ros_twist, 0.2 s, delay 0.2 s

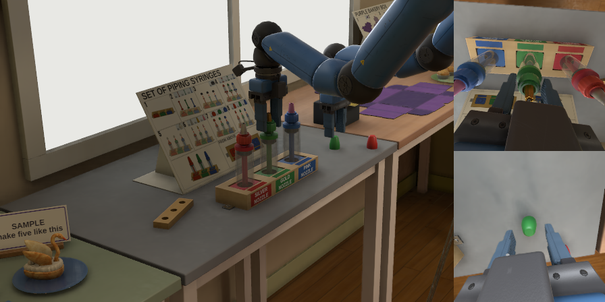R 608 -289 915, -1 0 -100, -4 -100 0, 53. L 600 63 1028, 0 0 -100, 12 99 0, 44. Base. Camera -394 1478 1554, 59 -74 -33, -79 -62 -3

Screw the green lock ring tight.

right_twist: {linear: {x: 0.000, y: 0.000, z: 0.000}, angular: {x: 0.00, y: 0.00, z: 0.00}}
right_gripper: {position: 0.053}
left_twist: {linear: {x: 0.000, y: 0.000, z: -0.007}, angular: {x: 0.00, y: 0.00, z: 2.05}}
left_gripper: {position: 0.044}
cmd_vel: {linear: {x: 0.000, y: 0.000}, angular: {z: 0.00}}
